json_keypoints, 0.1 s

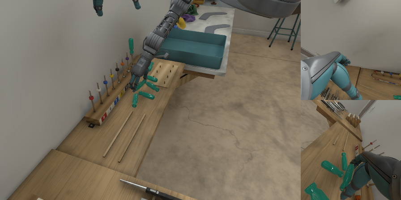R 398 -191 61, 10 -15 -98, 85 53 1, 85, tips 15 -5 125, 24 99 126, 6 91 125, -10 43 55. L 514 -7 492, 0 0 -100, -100 0 0, 96, tips 15 12 123, 21 -106 124, 4 -106 125, -13 -107 122. Base. Camera 669 602 667, -30 -70 -65, -92 39 0
{"right": {"points": [386.1, -173.1, 178.8, 353.3, -218.4, 60.4, 442.4, -162.7, 61.0], "thumb": [14.6, -5.0, 125.0], "index": [23.9, 99.0, 126.4], "middle": [5.8, 91.3, 125.4], "ring": [-10.2, 42.9, 55.5]}, "left": {"points": [514.4, -6.9, 612.3, 456.3, -6.9, 492.4, 572.3, -6.9, 492.3], "thumb": [15.1, 12.0, 123.1], "index": [21.1, -105.7, 124.2], "middle": [4.0, -106.3, 125.3], "ring": [-12.5, -106.9, 121.6]}, "base": [0.0, 0.0, 0.000]}

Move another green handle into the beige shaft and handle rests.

{"right": {"points": [387.9, -145.5, 182.5, 353.5, -177.7, 63.4, 435.9, -141.9, 63.8], "thumb": [15.1, 4.4, 126.3], "index": [23.0, 94.6, 127.0], "middle": [6.2, 84.1, 124.4], "ring": [-10.2, 42.9, 55.3]}, "left": {"points": [514.4, -6.8, 612.4, 456.4, -6.9, 492.4, 572.4, -6.9, 492.4]}, "base": [0.1, 0.1, 0.000]}
